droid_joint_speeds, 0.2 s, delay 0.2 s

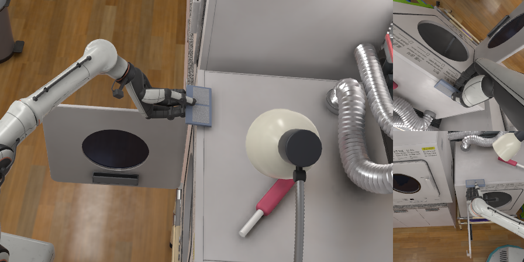R joints -67 10 83 -64 73 -133, 502 503 1174, 97 21 -8, -8 -1 -100, 6, tips 21 50 177, 30 77 178, 6 77 178, -18 78 173, -39 77 155. Torso joints 384. Camera 637 -673 2492, -5 64 -77, 98 19 9

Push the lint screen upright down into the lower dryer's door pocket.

[-0.02, -0.01, -0.03, -0.01, 0.05, -0.03, 1.00, 0.006, 0.020, -0.011, 0.002, -0.016, -0.010, 0.000, -0.009, -0.006, 0.000, 0.000, 0.000, 0.000, 0.000, 0.000, 0.000]
